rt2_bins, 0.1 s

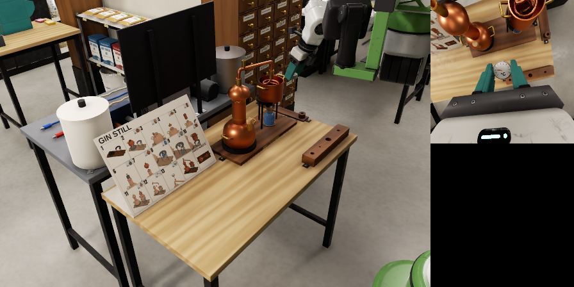R 692 -173 347, 37 -11 -92, -30 -95 0, 36. Base. Camera 278 1081 921, 43 -71 -56, -87 -50 -4

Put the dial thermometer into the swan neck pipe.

0 141 131 142 128 128 128 184 128 128 128
